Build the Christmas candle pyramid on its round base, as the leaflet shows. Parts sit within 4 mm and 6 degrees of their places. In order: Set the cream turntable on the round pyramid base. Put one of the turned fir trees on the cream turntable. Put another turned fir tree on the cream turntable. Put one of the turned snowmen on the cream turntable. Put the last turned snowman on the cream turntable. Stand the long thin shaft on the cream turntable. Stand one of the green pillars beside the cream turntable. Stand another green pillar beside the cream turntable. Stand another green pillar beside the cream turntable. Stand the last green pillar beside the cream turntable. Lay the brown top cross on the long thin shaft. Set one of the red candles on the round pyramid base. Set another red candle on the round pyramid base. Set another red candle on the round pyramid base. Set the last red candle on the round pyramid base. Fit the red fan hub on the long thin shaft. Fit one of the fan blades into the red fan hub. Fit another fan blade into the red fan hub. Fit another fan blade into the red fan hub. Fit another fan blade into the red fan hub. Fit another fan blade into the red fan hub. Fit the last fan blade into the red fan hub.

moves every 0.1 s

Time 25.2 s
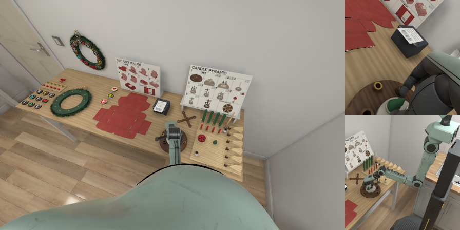C553 R496712370500600502489498599018t519529649i520582650m508551583r486548576e505664253

R502479499r500500504
R513486496m500502504
R526495492t500498500i499502500m500501502
R540499489499500500500t500497500m500500502
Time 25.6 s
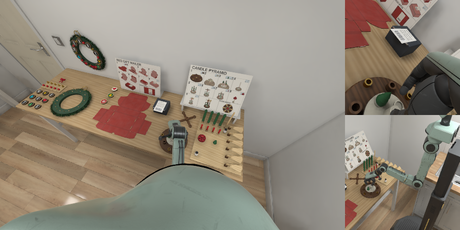C553 R504707367500600502489498599019t519530649i520583650m508552588r486548579e505664252

R550499488
R554500488
R554500490
R554500492
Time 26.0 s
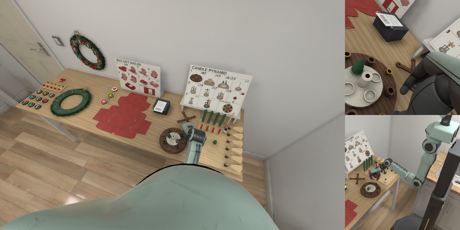C553 R527707363500600502489498599022t519528649i520584650m508552590r486548579e507664252

R554500493499500499500
R554500494
R555499496
R555500498
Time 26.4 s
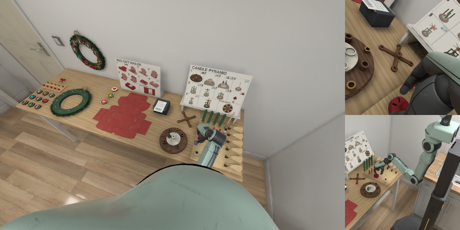C553 R551707360500600501488499599022t519528649i520584650m508552590r486548579e512663258

R555501499499500500500
R555501500
R552502501
R542504502499501499500
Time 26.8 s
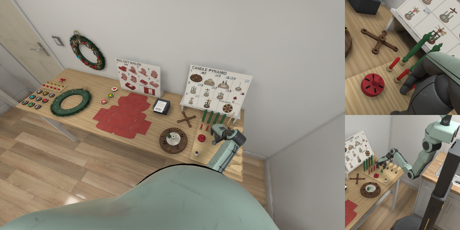C553 R574708360499600500488499599022t519528649i520584650m508552590r486548579e524660267

R530505503
R515503502
R504501501500500499500
hold
